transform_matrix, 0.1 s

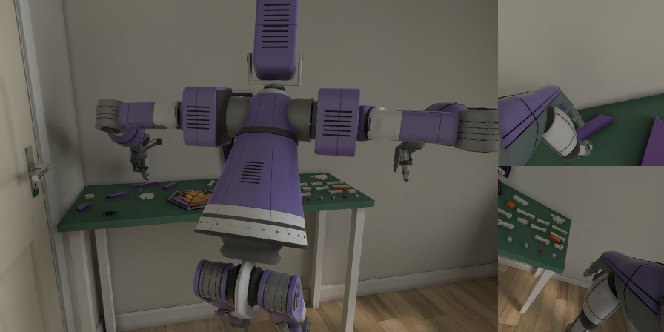R 360 -406 161, 0 0 -100, 98 17 0, 72, tips 15 -12 123, 15 106 124, 6 44 74, -10 40 66. L 365 635 53, 11 -11 -99, -64 -77 2, 14, tips 15 -26 124, 15 -67 125, 6 -44 75, -10 -40 66. Base. Camera -866 -209 469, 93 27 -25, 28 -96 1
right matrix: -0.175 0.985 0.002 0.360 0.985 0.175 -0.001 -0.406 -0.001 0.002 -1.000 0.161; gripper: 0.072; thumb: 0.015 -0.012 0.123; index: 0.015 0.106 0.124; middle: 0.006 0.044 0.074; ring: -0.010 0.040 0.066
left matrix: 0.763 -0.637 0.110 0.365 -0.627 -0.771 -0.112 0.635 0.156 0.017 -0.988 0.053; gripper: 0.014; thumb: 0.015 -0.026 0.124; index: 0.015 -0.067 0.125; middle: 0.006 -0.044 0.075; ring: -0.010 -0.040 0.066
base: 0.000 0.000 0.000

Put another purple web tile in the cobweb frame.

right matrix: -0.175 0.985 0.002 0.360 0.985 0.175 0.000 -0.406 -0.001 0.002 -1.000 0.161; middle: 0.006 0.043 0.075
left matrix: 0.791 -0.598 0.134 0.371 -0.588 -0.802 -0.106 0.662 0.170 0.005 -0.985 0.048; thumb: 0.015 -0.027 0.125; middle: 0.006 -0.043 0.074; ring: -0.010 -0.040 0.065
